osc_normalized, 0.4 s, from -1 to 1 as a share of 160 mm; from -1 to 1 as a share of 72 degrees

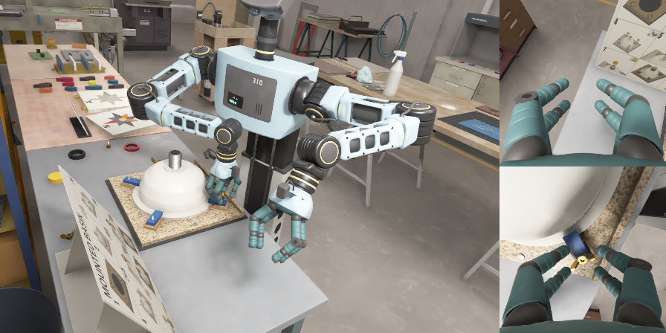R 283 64 63, 0 1 -100, -100 9 0, 36, tips 19 -25 131, 19 27 130, -19 25 131, -19 -26 131. L 555 384 231, 61 -1 -79, -1 -100 0, 38, tips 18 27 131, 19 -27 131, -19 -27 131, -19 27 130. Base. Camera 1037 600 712, -74 -45 -50, -57 81 13

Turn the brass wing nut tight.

[-0.004, 0.001, -0.002, 0.004, -0.008, 0.623, 0.36, 0.000, 0.000, 0.000, 0.000, 0.000, 0.000, 0.000, 0.000, 0.000, 0.000, 0.000, 0.000, 0.000, 0.000, 0.000, 0.000, 0.000, 0.000, 0.33, 0.000, 0.000, 0.000, 0.000, 0.000, 0.000, 0.000, 0.000, 0.000, 0.000, 0.000, 0.000, 0.000, 0.000, 0.000]
